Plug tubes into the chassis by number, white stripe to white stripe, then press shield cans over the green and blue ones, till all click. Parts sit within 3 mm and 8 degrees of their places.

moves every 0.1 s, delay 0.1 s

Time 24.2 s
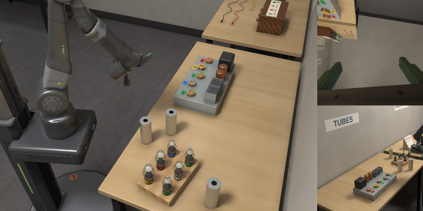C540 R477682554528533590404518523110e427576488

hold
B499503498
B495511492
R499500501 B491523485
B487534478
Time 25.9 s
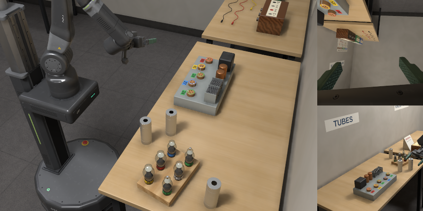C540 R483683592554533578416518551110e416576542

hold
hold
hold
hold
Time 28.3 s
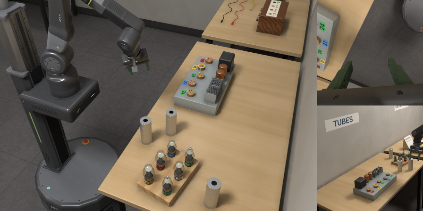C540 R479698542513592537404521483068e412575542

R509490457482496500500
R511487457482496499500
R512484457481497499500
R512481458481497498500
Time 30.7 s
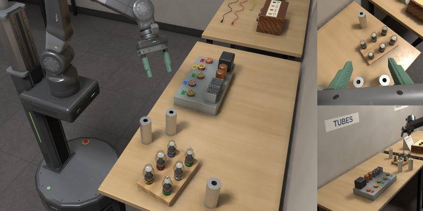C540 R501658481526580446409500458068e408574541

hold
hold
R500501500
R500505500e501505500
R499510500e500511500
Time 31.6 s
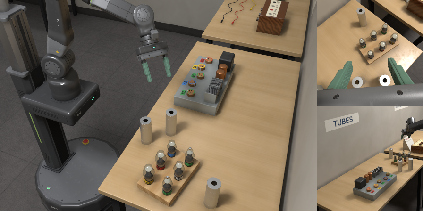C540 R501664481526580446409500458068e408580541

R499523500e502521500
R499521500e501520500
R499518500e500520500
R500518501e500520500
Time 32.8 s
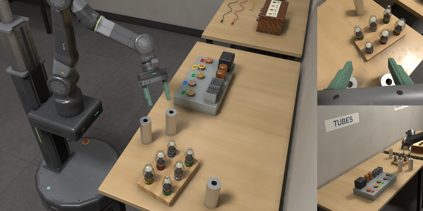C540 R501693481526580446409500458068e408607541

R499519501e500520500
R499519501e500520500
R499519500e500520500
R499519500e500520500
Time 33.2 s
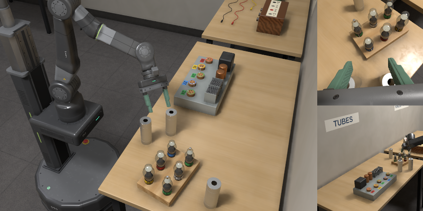C540 R501702481526580446409500458068e408616541

R499518500e500520500
R500515500e499520500
R500510500e498516501
R499505500e499509500
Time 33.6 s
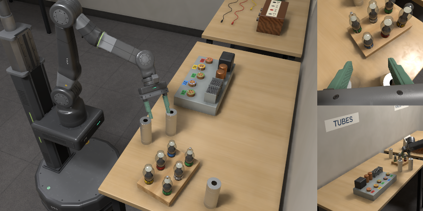C540 R501710481526580446409500458068e408625541

hold
hold
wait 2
R500501500
R502505495
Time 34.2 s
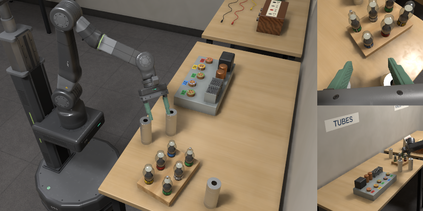C540 R501711481526580446409500458068e408627541

R505510489
R510517481
R514522476
R515525473
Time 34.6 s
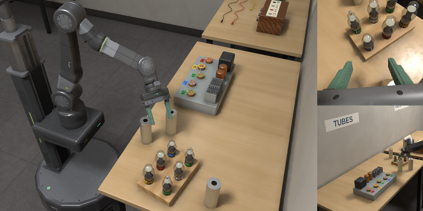C540 R504716476526580446409500458068e413629539

R514525473
R512524476499500500500
R510522479
R507518484
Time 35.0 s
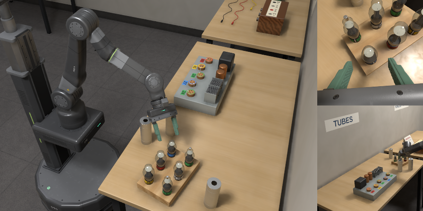C540 R511727464525580445409500458068e426634532

R505513488
R503509492
R501506494
R500503497
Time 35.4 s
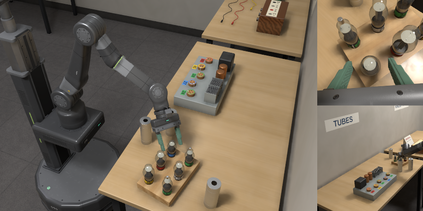C540 R513734458525580445409500458068e432637528

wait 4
R499499501500500500460
R499499501500500500460
R499499500500500500460
hold
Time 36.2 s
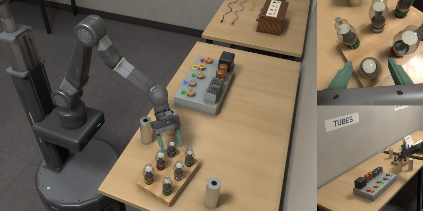C540 R514735458525580445409500458068e433638528

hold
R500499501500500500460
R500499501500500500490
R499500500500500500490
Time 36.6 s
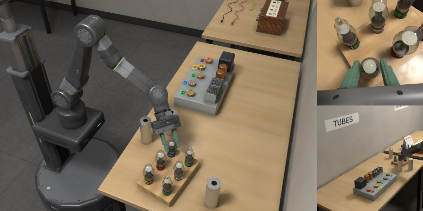C540 R514735458525580445409500458037e433638528

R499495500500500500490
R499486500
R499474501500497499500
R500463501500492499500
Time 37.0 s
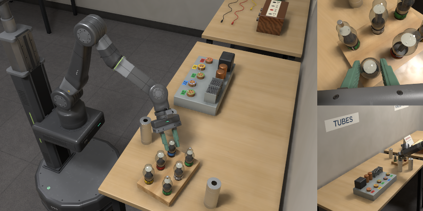C540 R514732457525580445409499458037e432637528

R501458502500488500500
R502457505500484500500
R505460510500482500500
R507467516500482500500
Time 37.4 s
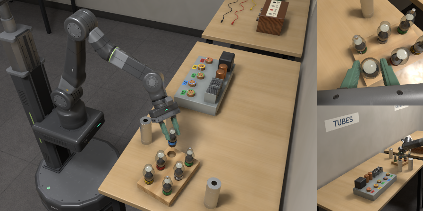C540 R514715459535580451418500442038e422632531

R509475521500482500500
R511481524500481500500
R513487528500481500500
R514491531500481500500
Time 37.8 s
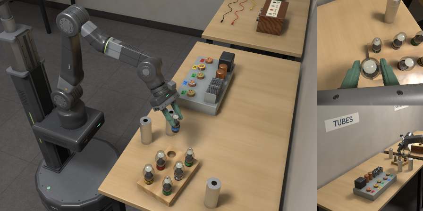C540 R519702469549580464441500419037e415630535

R515494533500481500500
R516496534500482500500
R515497535500482500500
R514497535500481500500
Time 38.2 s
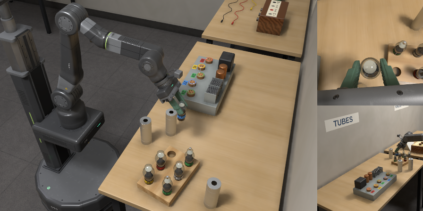C540 R525700482556580477463500407037e414629537

R513497535500481500500
R513497535501482500500
R512497535501482500500
R512496535500481500500
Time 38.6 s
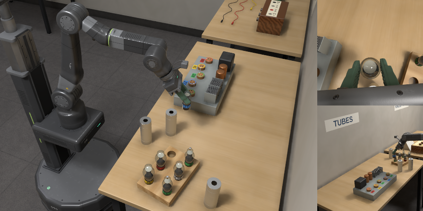C540 R532699497560580494490500400037e415629538

R511497536500481500500
R509497536500481500500
R508496536500482500500
R508496536501482500500
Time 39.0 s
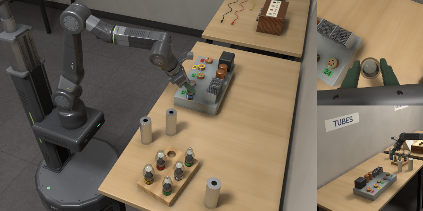C540 R537698513559580511520500402037e418630539

R508497536501481500500
R506497536500481500500
R504497537500482500500
R504497537501482500500
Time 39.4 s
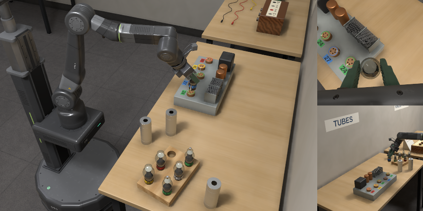C540 R540697530553580528547500412037e422631541

R503496537501481499500
R502496536500481499500
R502497537500482500500
R502497537500482500500
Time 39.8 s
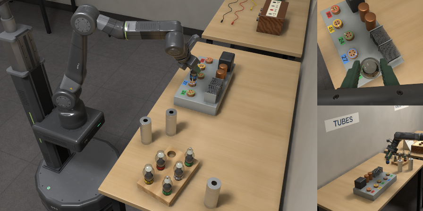C540 R542696546543580542570500429037e427633543

R502497536500482500500
R501497535501482500500
R501503532501482500500
R500511526500483500500
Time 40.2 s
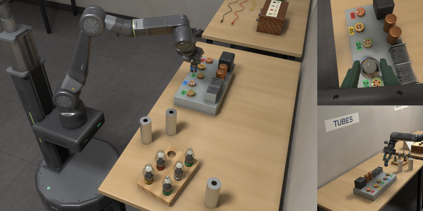C540 R543695563530580552587500451037e434636546

R500519519500484500500
R499526512501485500500
R499527506501488500500
R498523502500491500500
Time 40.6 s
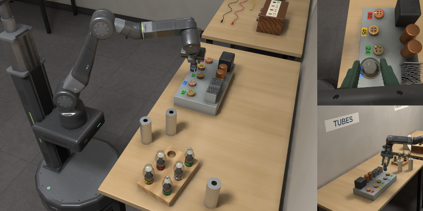C540 R543704572515580558597500474037e442641548

R498517501500493500500
R498512500500496500500
R499507499500498500500
hold
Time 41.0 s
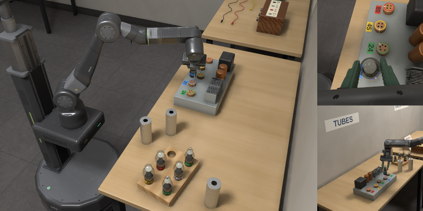C540 R543713573509580560599501485037e447644548

hold
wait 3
R498498499
hold
hold
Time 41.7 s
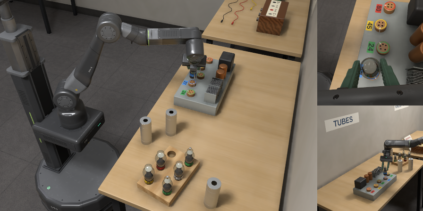C540 R543713572508580560599501486037e447644548

hold
R499500499500500499500
R499503499499500499500
R499504498
R499505499
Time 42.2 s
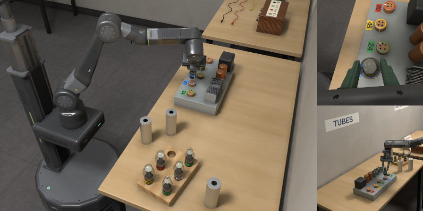C540 R543714572509580559599500486037e447644548

R499505499
R499504499500500499500
R499504499
R498504500
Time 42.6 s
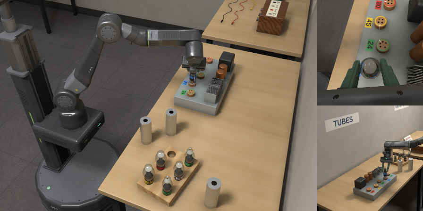C540 R543716572509580559599499486037e448645548

R499504500
R499504500
R499505500
R499506500
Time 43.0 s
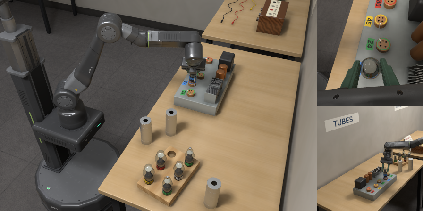C540 R543718572510580559599499485037e448645548

R499507500
R499507500
R499508500
R499510501
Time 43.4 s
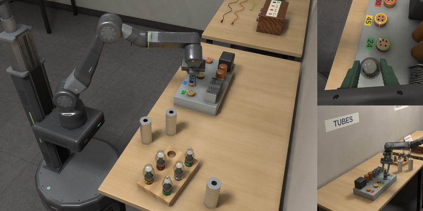C540 R543719572510580559599499485037e448645547

R499511501
R500513501
R500512501
R499511501
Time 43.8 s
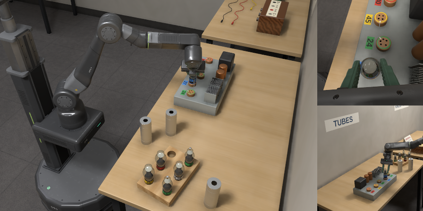C540 R543720572510580560599498485037e449645547

R499509501
R499506501
R499504501
R499501500
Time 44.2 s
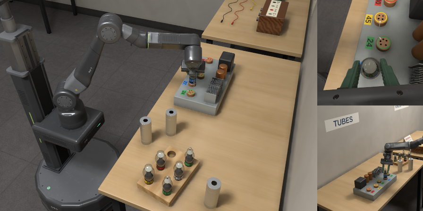C540 R543720572510580560599498485037e449645547

R499499500
R499497500
hold
hold
R499497500500500500531
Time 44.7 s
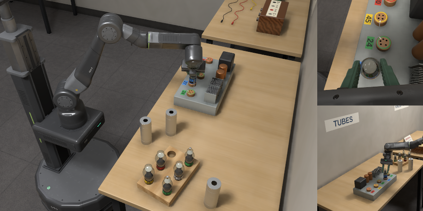C540 R543720572510580559599499485037e448645548

hold
hold
hold
R498499499
hold
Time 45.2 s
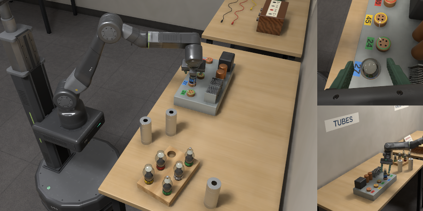C540 R543720572510580559599499485068e448645548

R498497497
R498491493
R497483486
R495475478500502501500
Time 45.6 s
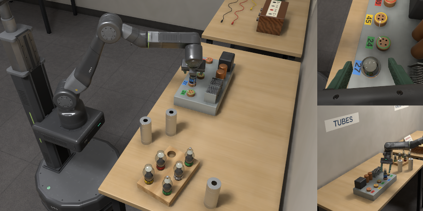C540 R543718571509580559599499485068e448645547

R493472470500505501500
R491476463501509500500
R490483460501513499500
R490492461500516500500
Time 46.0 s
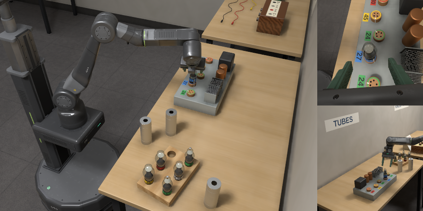C540 R541708558513580559597500478068e443641542

R490499463500518500500
R491502464500518500500
R491502464500518500500
R491502464500518500500
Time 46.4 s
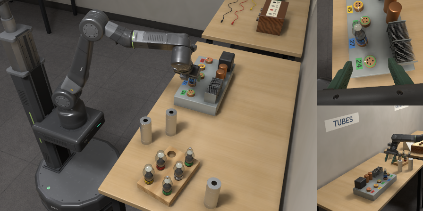C540 R537706541529580553588500453068e434637538

R490502464500518500500
R490502464500518499500
R490502464500518499500
R490502464500518500500
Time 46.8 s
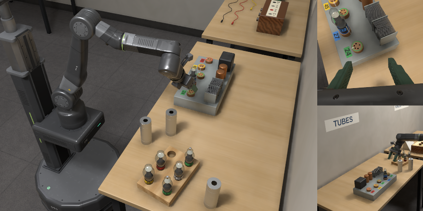C540 R534707525543579544572500430068e426633535

R491501464500518500500
R490501464499519500500
R490502464499519500500
R490502465500518500500
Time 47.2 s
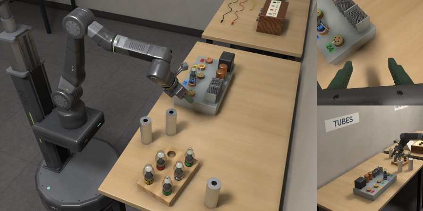C540 R529709506555579528546500411068e419631533

R490502464500518500500
R490502464500518499500
R490501464500518499500
R490501464499518500500
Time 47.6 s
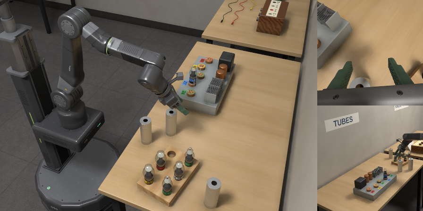C540 R525710490561578512519501402068e417631531

R490501465499518500500
R490502465500518500500
R489502464500518500500
R489502464499519499500
